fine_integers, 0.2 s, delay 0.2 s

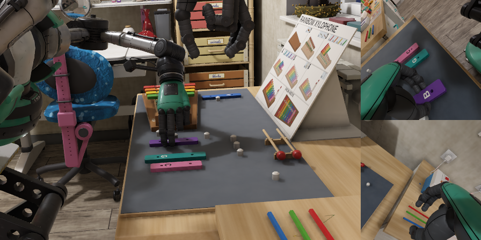R 505 -261 299, 0 0 -100, 100 0 0, 36, tips 15 21 124, 24 73 125, 6 72 125, -10 40 66, -21 39 60. L 433 145 23, 0 0 -100, 3 100 0, 24, tips 15 -28 124, 23 -67 125, 6 -66 125, -10 -40 61, -21 -40 55. Camera 434 -939 403, 3 96 -29, 100 -4 -5
50462,-26100,29874,-22209,-22212,3,3617,1521,2117,12407,2368,7258,12511,603,7209,12485,-994,3992,6637,-2145,3948,5958,43347,14463,2311,427,31379,55,2397,1547,-2770,12378,2311,-6692,12453,621,-6642,12453,-960,-3978,6089,-2070,-3961,5507

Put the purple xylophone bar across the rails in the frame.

50493,-26109,29868,-22212,-22207,3,3616,1524,2169,12426,2364,7194,12521,600,7180,12508,-998,3997,6599,-2101,3968,5973,43286,14396,3279,428,31386,3,889,1648,-4072,12072,2246,-6241,12353,621,-6094,12256,-956,-4079,5706,-2080,-3985,5236
